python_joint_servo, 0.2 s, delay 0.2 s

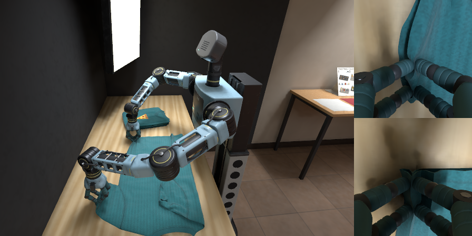R joints 91 48 -120 97 -93 61 50, 468 -236 18, 0 0 -100, -100 0 0, 1, tips 18 -10 129, 19 7 128, -19 8 128, -19 -8 128. L joints 70 32 -78 60 74 -82 27, 587 242 47, 0 0 -100, -100 1 0, 0, tips 19 9 129, 19 -7 128, -19 -8 128, -19 8 129. Torso joints 692. Base. Camera 348 864 778, -13 -87 -48, -99 13 4
right.servo_j([1.585, 0.829, -2.091, 1.694, -1.631, 1.059, 0.879])
right.gripper.move(0.001)
right.move_thumb(0.018, -0.010, 0.129)
right.move_index(0.019, 0.007, 0.128)
right.move_middle(-0.019, 0.008, 0.128)
right.move_ring(-0.019, -0.008, 0.128)
left.servo_j([1.214, 0.551, -1.365, 1.041, 1.299, -1.425, 0.472])
left.gripper.move(0.000)
left.move_thumb(0.019, 0.009, 0.129)
left.move_index(0.019, -0.007, 0.128)
left.move_middle(-0.019, -0.008, 0.128)
left.move_ring(-0.019, 0.008, 0.129)
torso.move(0.692)
base.move(0.000, 0.000, 0.000)

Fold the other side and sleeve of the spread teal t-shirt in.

right.servo_j([1.604, 0.843, -2.085, 1.717, -1.619, 1.086, 0.880])
right.gripper.move(0.000)
right.move_thumb(0.018, 0.008, 0.119)
right.move_index(0.019, -0.019, 0.112)
right.move_middle(-0.019, -0.017, 0.112)
right.move_ring(-0.019, 0.018, 0.111)
left.servo_j([1.245, 0.665, -1.333, 1.260, 1.317, -1.521, 0.566])
left.move_thumb(0.019, -0.009, 0.119)
left.move_index(0.019, 0.018, 0.112)
left.move_middle(-0.019, 0.020, 0.110)
left.move_ring(-0.019, -0.020, 0.111)
